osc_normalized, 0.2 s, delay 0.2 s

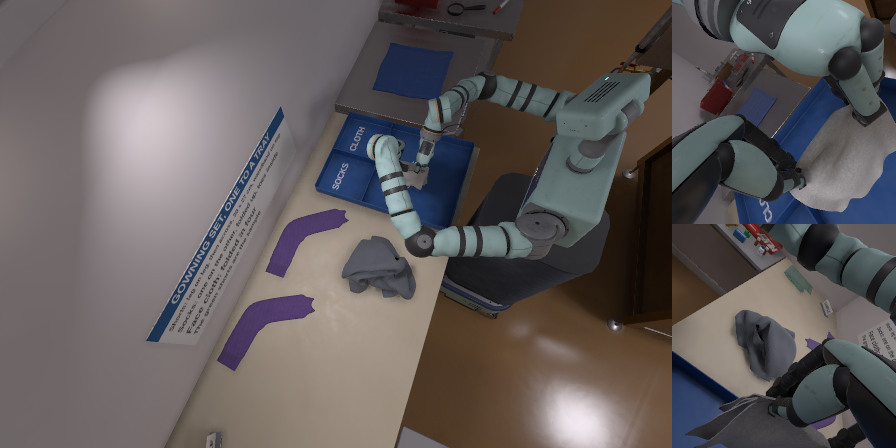R 435 121 260, 0 0 -100, 0 100 0, 0, tips 8 31 104, 18 39 104, 3 43 107. L 528 121 259, 0 0 -100, 0 100 0, 0, tips 15 -30 105, 18 -42 105, 3 -40 104. Base. Camera 318 732 1213, 27 -29 -92, -87 -49 -10

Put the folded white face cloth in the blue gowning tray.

[-0.001, -0.005, 0.001, 0.000, 0.000, 0.000, 1.00, 0.000, 0.000, 0.000, 0.000, 0.000, 0.000, 0.000, 0.000, 0.000, -0.001, -0.005, 0.001, 0.004, 0.000, 0.000, 1.00, 0.000, 0.000, 0.000, 0.000, 0.000, 0.000, 0.000, 0.000, 0.000, 0.033, -0.190, -0.012]
